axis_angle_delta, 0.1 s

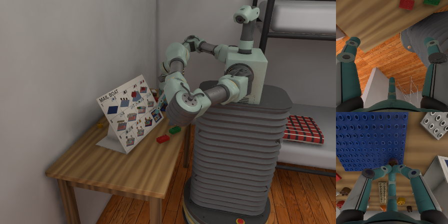R 457 -218 56, -1 0 -100, 52 86 0, 3, tips 0 -10 147, 8 5 147, -8 5 147. L 300 286 257, 0 0 -100, 0 -100 0, 142, tips 0 82 147, 71 -41 147, -71 -41 147. Base. Camera 131 1223 714, 19 -88 -44, -98 -22 2

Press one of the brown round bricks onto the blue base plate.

right position: 0.0 0.0 -0.3; rotation: -0.63 -0.77 0.01 0.5; gripper: 0.3; thumb: 0.0 0.0 0.0; index: 0.1 0.0 0.0; middle: 0.0 0.0 0.0
left position: 0.0 0.0 0.0
base: 0.0 0.0 0.0
